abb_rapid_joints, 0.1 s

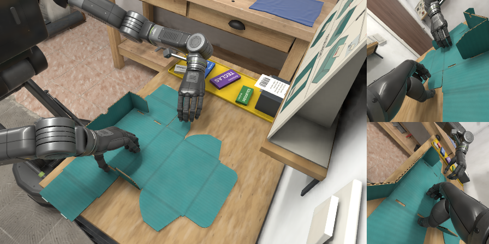R joints 81 32 -72 77 97 -63 -53, 584 -91 18, 18 1 -98, 5 100 2, 69, tips 15 4 124, 21 89 126, 4 88 125, -12 89 122, -27 89 109. L joints 66 24 -33 53 94 -70 -68, 663 140 29, 20 -36 -91, -27 88 -40, 34, tips 15 -22 124, 21 -71 125, 4 -72 125, -12 -72 122, -28 -74 109. Torso joints 218. Base. Camera 889 -317 611, -28 57 -77, 86 51 7
T_ROB_R: MoveAbsJ [81.0,32.4,-71.8,76.9,97.2,-63.5,-52.9], vmax, fine, tool0;
T_ROB_R: g_MoveTo 69.3;
T_ROB_R: Set_thumb [14.9,4.1,124.3];
T_ROB_R: Set_index [21.4,88.7,125.6];
T_ROB_R: Set_middle [4.1,87.9,125.1];
T_ROB_R: Set_ring [-12.4,88.5,121.8];
T_ROB_R: Set_little [-27.3,88.9,109.3];
T_ROB_L: MoveAbsJ [66.4,23.6,-33.3,53.3,93.7,-70.3,-67.8], vmax, fine, tool0;
T_ROB_L: g_MoveTo 34.0;
T_ROB_L: Set_thumb [14.8,-22.4,124.4];
T_ROB_L: Set_index [21.0,-71.2,125.1];
T_ROB_L: Set_middle [4.0,-71.6,125.3];
T_ROB_L: Set_ring [-12.4,-71.7,121.7];
T_ROB_L: Set_little [-27.6,-73.9,109.3];
Set_torso [218.4];
Set_base [0.0,0.0,0.0];

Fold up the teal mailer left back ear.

T_ROB_R: MoveAbsJ [80.1,31.9,-72.8,76.1,96.2,-62.9,-53.2], vmax, fine, tool0;
T_ROB_R: g_MoveTo 54.4;
T_ROB_R: Set_thumb [16.8,10.7,124.6];
T_ROB_R: Set_index [21.2,87.3,125.9];
T_ROB_R: Set_middle [4.2,88.1,125.1];
T_ROB_R: Set_ring [-12.4,88.3,121.8];
T_ROB_R: Set_little [-27.6,90.6,109.6];
T_ROB_L: MoveAbsJ [66.0,23.1,-33.5,53.3,93.4,-69.7,-68.1], vmax, fine, tool0;
T_ROB_L: g_MoveTo 33.9;
T_ROB_L: Set_thumb [15.0,-22.5,124.4];
T_ROB_L: Set_index [20.9,-70.8,125.2];
T_ROB_L: Set_middle [4.1,-71.7,125.1];
T_ROB_L: Set_ring [-12.4,-71.6,121.8];
T_ROB_L: Set_little [-27.5,-73.9,109.3];
Set_torso [217.5];
Set_base [0.0,0.1,0.0];
